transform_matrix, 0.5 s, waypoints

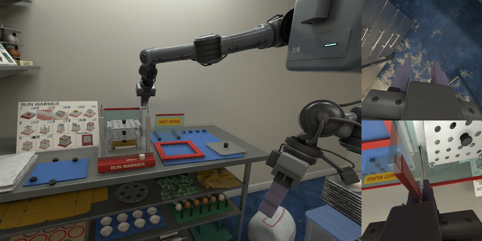R 616 -519 299, 13 -55 -83, 97 24 0, 8. L 296 224 208, 34 0 -94, -67 -70 -25, 42. Base. Camera 543 565 482, -12 -96 -25, -99 11 5
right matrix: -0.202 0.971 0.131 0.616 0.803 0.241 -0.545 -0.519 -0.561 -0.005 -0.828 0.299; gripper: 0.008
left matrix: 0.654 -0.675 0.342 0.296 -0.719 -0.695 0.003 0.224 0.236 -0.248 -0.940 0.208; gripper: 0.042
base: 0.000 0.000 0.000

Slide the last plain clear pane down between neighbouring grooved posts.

right matrix: -0.203 0.970 0.132 0.615 0.804 0.242 -0.543 -0.519 -0.559 -0.004 -0.829 0.231; gripper: 0.000
left matrix: 0.654 -0.675 0.342 0.296 -0.719 -0.695 0.002 0.224 0.236 -0.248 -0.940 0.208
